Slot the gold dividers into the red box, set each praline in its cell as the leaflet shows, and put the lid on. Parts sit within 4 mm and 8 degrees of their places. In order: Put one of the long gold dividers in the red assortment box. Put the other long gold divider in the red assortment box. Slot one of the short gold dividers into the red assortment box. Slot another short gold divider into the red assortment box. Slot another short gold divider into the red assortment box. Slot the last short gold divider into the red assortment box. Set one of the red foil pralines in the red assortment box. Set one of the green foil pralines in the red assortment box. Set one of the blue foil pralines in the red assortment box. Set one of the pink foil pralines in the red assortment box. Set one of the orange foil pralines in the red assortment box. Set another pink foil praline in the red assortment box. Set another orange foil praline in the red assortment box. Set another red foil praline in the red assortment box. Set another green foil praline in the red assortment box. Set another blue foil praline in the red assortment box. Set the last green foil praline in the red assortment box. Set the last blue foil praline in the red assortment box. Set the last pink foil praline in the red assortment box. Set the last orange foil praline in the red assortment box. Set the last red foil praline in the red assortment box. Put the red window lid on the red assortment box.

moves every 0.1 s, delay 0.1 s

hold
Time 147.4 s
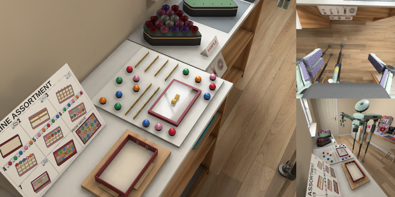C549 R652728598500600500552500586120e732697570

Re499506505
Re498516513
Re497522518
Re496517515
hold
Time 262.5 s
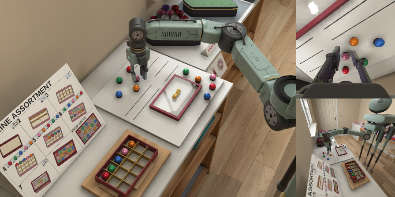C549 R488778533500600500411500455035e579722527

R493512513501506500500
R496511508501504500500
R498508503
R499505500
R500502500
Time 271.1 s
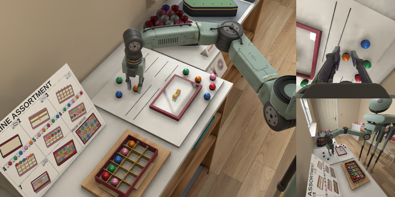C549 R485778516500600500402500520032e575719525

R503508516500507500500
R502512515500507500500e504503502
R501512510
R500508503
hold
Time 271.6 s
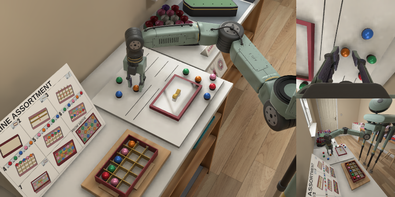C549 R486783522500600500404500529038e576721526

hold
hold
R501500501
R501500502
hold
hold
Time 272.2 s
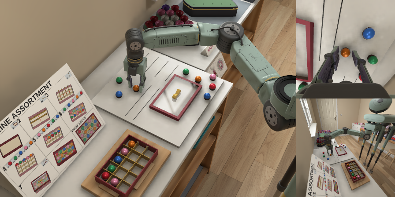C549 R486783523500600500404500529038e577722526

hold
R500500500500501500486
hold
hold
hold
hold
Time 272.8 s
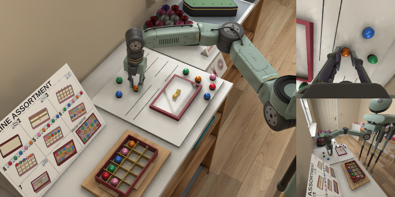C549 R486783523500600500405500530027e577722526

R500500500500499500495
R500497500
R500491500
R500484499
R500478496
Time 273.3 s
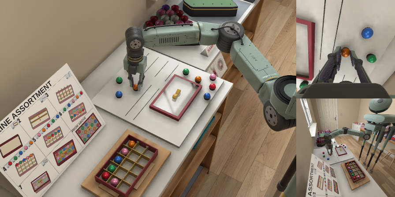C549 R486781523500600500404500529026e577721526

R499477490500501500500
R498480485e498487496
R497484479500501500500e496486495
R497487472500502500500
R496491465500502500500
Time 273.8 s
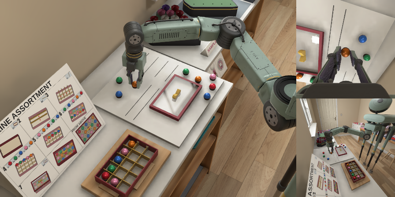C549 R485770515500600500405500531026e576715524

R495494459500503500500
R495497454500504499500e488495492
R495499450499504499500e485494490
R495500448499504500500e483495489
R494500448500504500500e481496487
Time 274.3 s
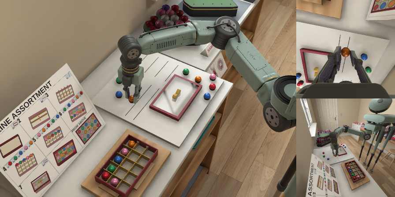C549 R483768491500600500407500537026e569712520

R494500447500504500500e479496485
R495500446499504500500e477497483
R495500447499504500500e477497481
R494500447500504500500e476497479
R494500447500504500500e475496476
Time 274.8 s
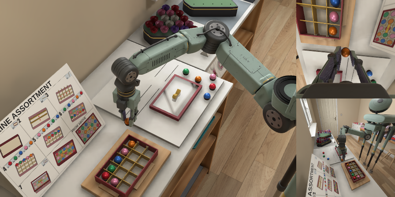C549 R480768462500600500410500544026e558710512

R494499448499504500500e476497475
R495500447499504500500e476498473
R495500447500504500500
R495502450500503501500
R495504453500503501500e479502471
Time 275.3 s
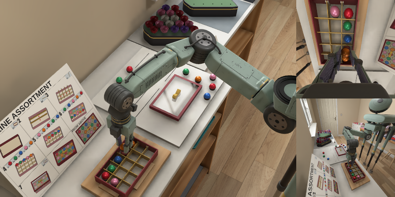C549 R477768434501600500414500551026e544708497

R496507459e482502473
R496509469e487505480
R498513480499500500500e491506487
R499516489
R499515496
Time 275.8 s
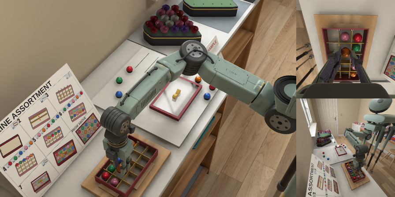C549 R475773417500600500415500553026e535710484

R500511500
R500507500
R500503500
hold
hold
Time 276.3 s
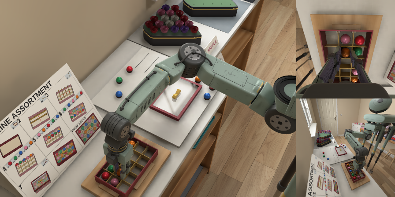C549 R475778416500600500415500553026e534713484

R500500500500500500510
R500500500500500500506
hold
hold
R500496500
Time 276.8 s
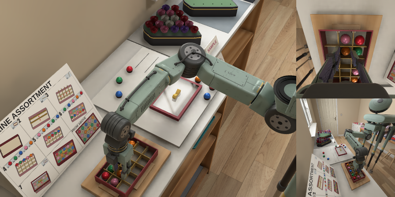C549 R475778416500600500415500553032e534713484

R500490500
R500487504
R500487512
R500489525e511492515
R500492539e516492523
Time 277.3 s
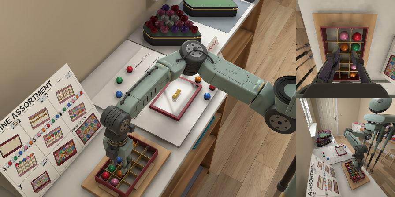C549 R475772420500600500415500553032e535711485

R500496548
R500498553
R500500555e522502529
R500500554e521500525
R499500555e522501524
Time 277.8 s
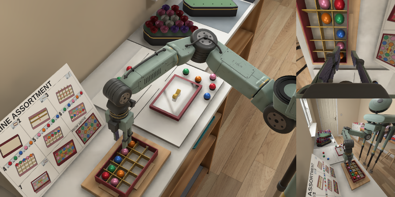C549 R475771447500600500415500553032e546710500

R499500554e520503521
R500500556e520503520
R500500554e518503517
R500500556e518503516
R500500553e516503513
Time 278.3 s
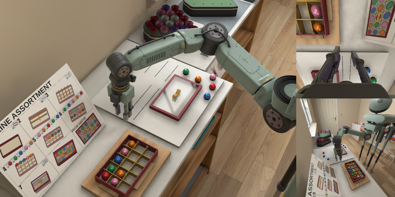C549 R475770476500600500415500553032e557711511

R499500554e514503511
R499500555e512504509
R500500555e510504508
R500500555e508504506
R500500555e505504504
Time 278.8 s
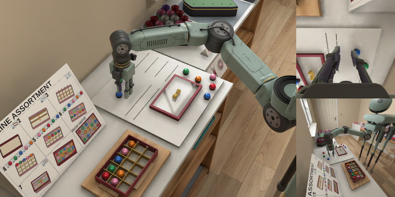C549 R475770506500600499415501553032e564714517

R500501555e502505502
R500501553e499505500
R499502553e495506497
R499504548e492506495
R499507539
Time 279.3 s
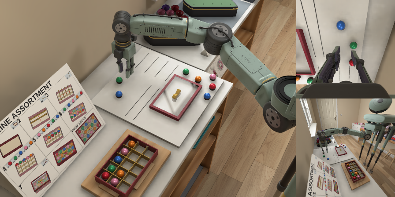C549 R475771535501600499415501553032e563717518

R499510528
R499514517
R499514507501499501500
R499510502
R500505500
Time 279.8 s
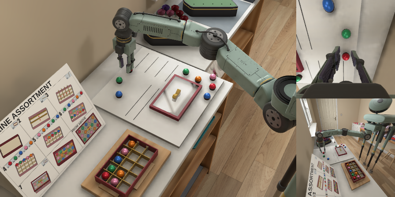C549 R475777546500600499415500552032e560721516

hold
hold
hold
R501500503500503500506
R504501507500506500500
R507503512500511500500
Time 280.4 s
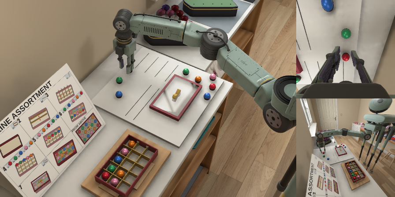C549 R475778546500600500415500553033e560722516

R508505514500515500500
R506508511500514500500
R504511506500509500500
R502511503500505500500
R501508502
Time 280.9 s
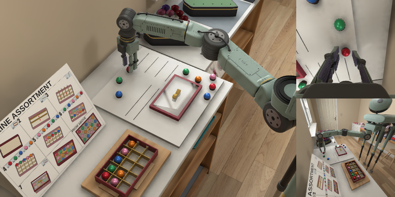C549 R478781552500600500428500570038e562724518

hold
hold
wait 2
R501500501
hold
hold
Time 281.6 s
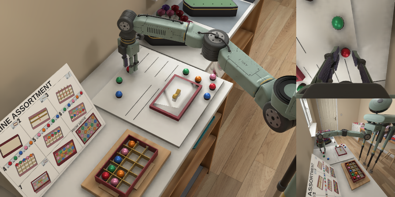C549 R478783552500600500430500571038e562725518

hold
R500500500500500500486
hold
hold
hold
hold
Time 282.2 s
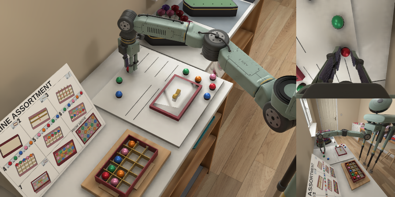C549 R478783553500600500430500571028e562725518

R500500500500500500495
R500496500
R500490500
R500483498e500488498
R500478495
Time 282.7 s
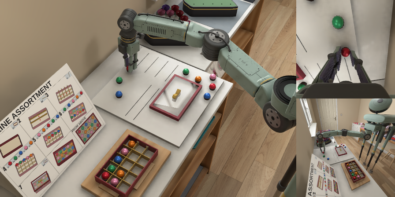C549 R479781553500600500430500571026e562724518

R500476489
R500479483
R501484476500499499500
R501488469
R500492462499498500500e511490504
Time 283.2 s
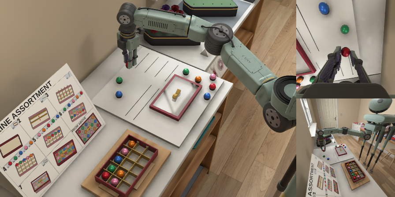C549 R479770545500600500429500571026e565717519

R500495455499497500500e510490503
R501498449499497500500e509493503
R501500445499497500500e504495501
R501500445499497499500e500495498
R501500444499496499500e496495496
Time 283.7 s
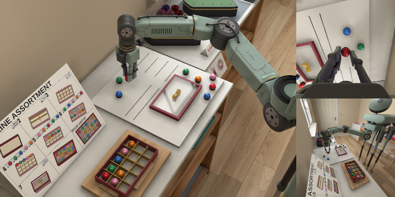C549 R479768521500600500426499567026e570713520

R500499444499496500500
R500500444499497500500
R501500443500497500500e487496491
R501500445500497499500e486495489
R501500444499496500500e484496488
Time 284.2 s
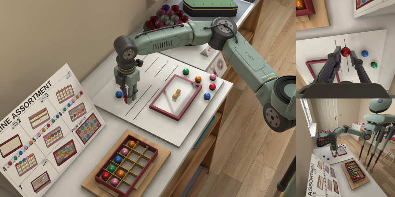C549 R479768490500600501422499562026e566710517

R501500444499496500500e482497486
R501500445500497500500e481497484
R500500444499497500500e479497482
R500500443499496500500e478498480
R501500445500497500500e477498477
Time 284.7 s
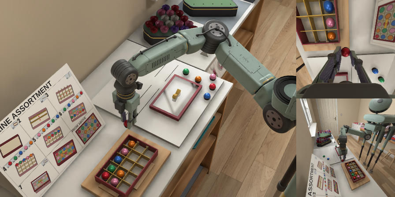C549 R480768460500600500418500557026e555708509

R501501445500497500500e477499475
R501503447e478500475
R501506454499498500500e480503477
R501509463e484503481
R500513476
